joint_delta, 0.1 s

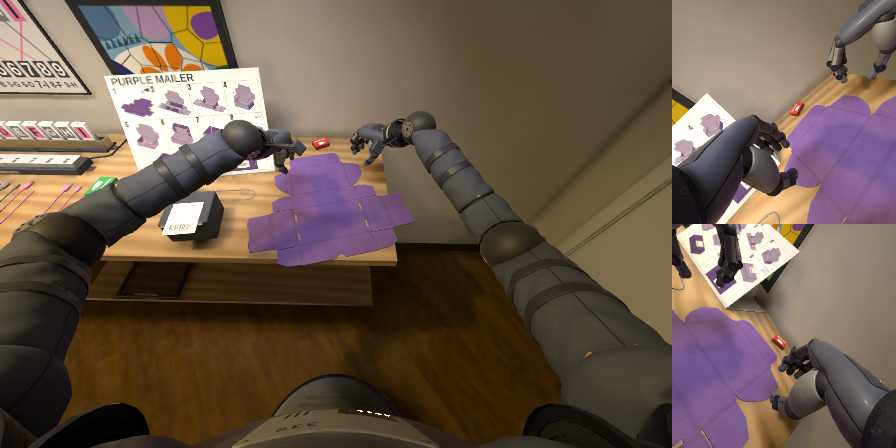R joints 58 15 -41 59 56 -51 -17, 748 -76 893, 22 17 -96, 76 59 28, 34, tips 15 24 124, 21 72 125, 4 75 125, -12 75 122, -27 77 109. L joints 66 36 -68 91 36 -59 48, 683 135 920, 23 -5 -97, -96 17 -23, 34, tips 16 -24 124, 21 -71 125, 4 -75 125, -12 -75 122, -27 -77 109. Torso joints 658. Base. Head 0 52. Camera 125 0 1362, 62 0 -79, 0 -100 0

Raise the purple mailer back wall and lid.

R494488499473503522481506t499495501i500503500m500499500r500500500l500500500 L467524485465481592483506t499505501i500498500m500501500r500500500l500500500 B500500500 E499500
